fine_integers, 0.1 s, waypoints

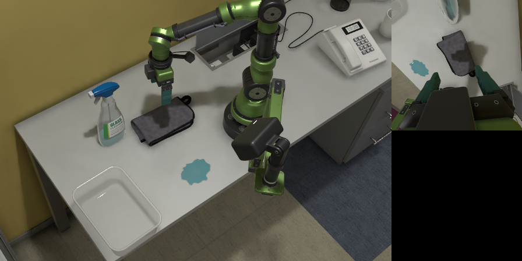R 294 59 190, 0 0 -100, 50 -87 0, 86. Camera 119 1077 1404, 3 -59 -81, -99 -13 6
29364,5923,19042,-30342,-8089,-24,8600

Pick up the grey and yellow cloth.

26691,4763,13613,-29316,-11248,-32,8600
